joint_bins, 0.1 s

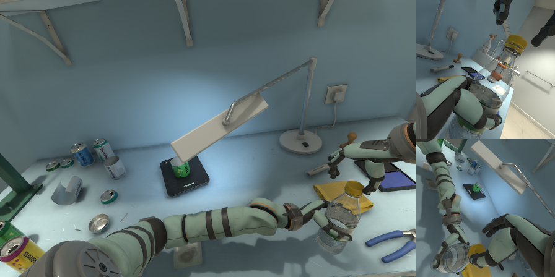R joints 92 29 -54 79 112 -83 12, 540 79 231, 0 0 -100, 21 98 0, 48, tips 12 9 105, 18 70 106, 4 69 105. L joints 31 39 -34 106 43 -21 92, 542 51 93, 14 -96 -25, -99 -14 0, 45, tips 14 -10 104, 17 -69 106, 4 -65 106. Torso joints 189. Camera 164 65 566, 54 63 -56, 69 -71 -14

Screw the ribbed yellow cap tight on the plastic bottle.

129 126 131 123 137 122 117 151 128 128 128 128 128 128 128 128 128 128 128 128 128 128 128 128 150 128 129 128 128 127 128 128 128 128 128
